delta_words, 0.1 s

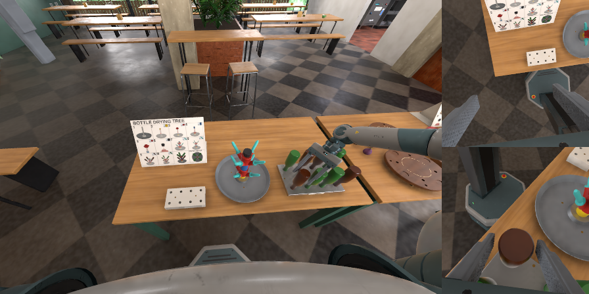R 404 656 356, -49 81 -33, -56 0 83, 72. L -385 96 289, 0 100 0, 100 0 7, 128. Base. Camera 819, 0 77 64, 100 0 0

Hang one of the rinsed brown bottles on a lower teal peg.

R right 0 close 34 L right 0
